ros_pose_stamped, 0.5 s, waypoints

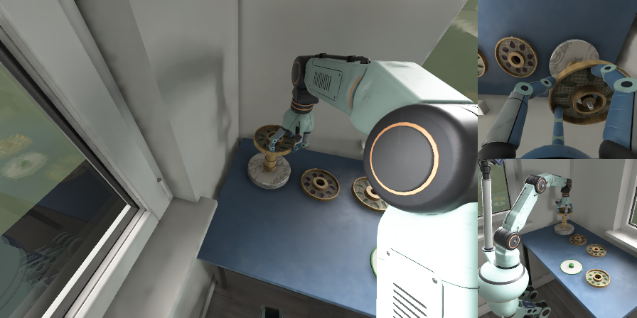R 542 169 982, -1 -1 -100, 49 87 -2, 77, tips 0 -11 148, 54 35 146, -55 35 147. Base. Camera 53 229 1437, 64 16 -75, 24 -97 0
pose: {position: {x: 0.5425, y: 0.1695, z: 0.9825}, orientation: {x: -0.253, y: -0.967, z: 0.008, w: 0.002}}
gripper: {position: 0.0775}
thumb: {thumb_x: 0.0000, thumb_y: -0.0110, thumb_z: 0.1477}
index: {index_x: 0.0538, index_y: 0.0353, index_z: 0.1457}
middle: {middle_x: -0.0547, middle_y: 0.0348, middle_z: 0.1467}
base: {forward: 0.0000, left: 0.0000, turn_left: 0.000}

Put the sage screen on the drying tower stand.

pose: {position: {x: 0.5430, y: 0.1690, z: 0.9714}, orientation: {x: -0.253, y: -0.967, z: 0.006, w: 0.001}}
gripper: {position: 0.0770}
thumb: {thumb_x: 0.0000, thumb_y: 0.0010, thumb_z: 0.1416}
index: {index_x: 0.0629, index_y: 0.0289, index_z: 0.1446}
middle: {middle_x: -0.0637, middle_y: 0.0280, middle_z: 0.1457}
base: {forward: -0.0001, left: -0.0002, turn_left: 0.000}
